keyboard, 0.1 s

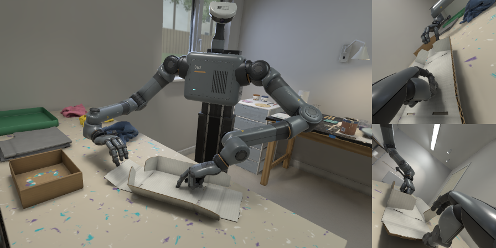R -231 415 776, 51 72 -47, 49 -70 -53, 56, tips 16 8 124, 27 81 125, 6 81 125, -16 81 121. L 62 480 698, -18 98 -2, 98 18 11, 0, tips 35 -77 94, 29 -106 122, 6 -40 65, -13 -38 60. Base. Camera 482, 2 31 95, 100 -7 0

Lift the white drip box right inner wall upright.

R> x17 thumb 0 2 0 L> index 0 -1 0
